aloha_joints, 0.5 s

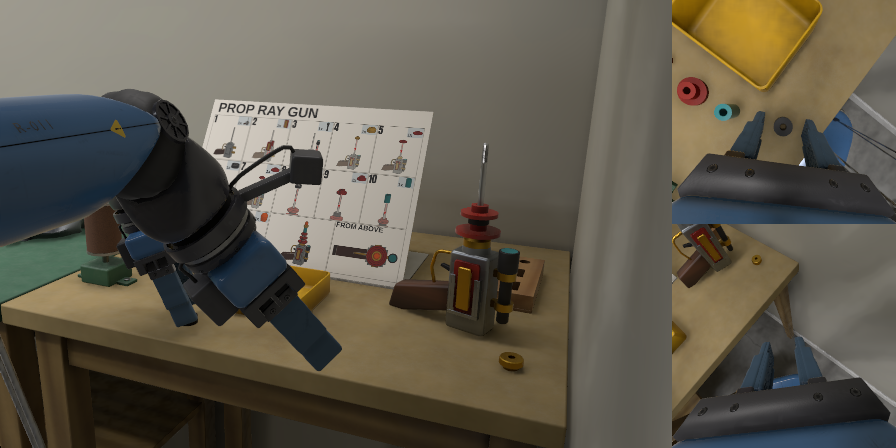R joints -42 -34 123 -30 -64 -126, 327 -130 116, 61 -5 -79, -9 -100 0, 31. L joints 5 -28 110 12 -64 146, 320 197 24, 32 -15 -93, -43 -90 0, 53. Torso joints 841. Base. Camera 90 -549 356, 51 82 -27, 85 -52 2
[0.093, -0.494, 1.912, 0.205, -1.111, 2.542, 0.56, -0.726, -0.589, 2.147, -0.521, -1.122, -2.200, 0.33, 0.841, 0.000, 0.000, 0.000]

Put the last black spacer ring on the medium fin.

[0.083, -0.479, 1.880, 0.203, -1.091, 2.549, 0.56, -0.726, -0.589, 2.147, -0.521, -1.122, -2.201, 0.33, 0.841, 0.000, 0.000, 0.000]
